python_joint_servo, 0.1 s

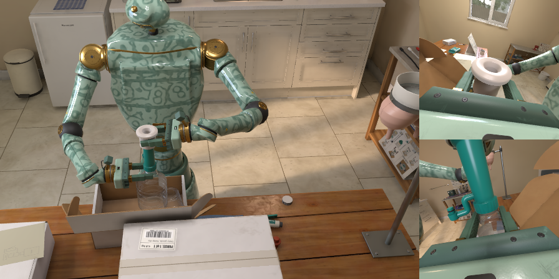R joints 37 24 -35 80 145 -77 -62, 487 -27 282, -3 100 0, 100 3 0, 44. L joints 66 31 -57 94 142 -57 -43, 483 -28 434, -7 -99 -14, -100 7 0, 57. Torso joints 388. Base. Camera 1565 87 1285, -78 7 -63, 8 100 1
right.servo_j([0.654, 0.410, -0.617, 1.393, 2.531, -1.341, -1.081])
right.gripper.move(0.044)
left.servo_j([1.160, 0.537, -0.995, 1.636, 2.485, -0.991, -0.746])
left.gripper.move(0.057)
torso.move(0.388)
base.move(0.000, 0.000, 0.000)

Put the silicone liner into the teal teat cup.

right.servo_j([0.654, 0.411, -0.617, 1.393, 2.532, -1.340, -1.080])
right.gripper.move(0.030)
left.servo_j([1.155, 0.536, -0.995, 1.635, 2.483, -0.991, -0.750])
left.gripper.move(0.056)
